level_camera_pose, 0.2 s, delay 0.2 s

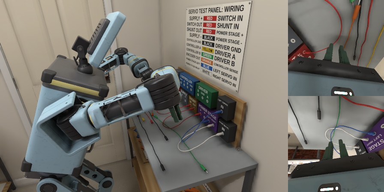R 131 472 749, 29 90 -33, 76 0 65, 19. L 43 522 1084, 22 93 29, -97 18 17, 19. Base. Camera 594, -3 41 91, 100 7 0
R533618437529590467576500565019 L511631521522593529403518517019 B500500500

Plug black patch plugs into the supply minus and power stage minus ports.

R520629440515590459593500536019 L493632541497592540401504485019
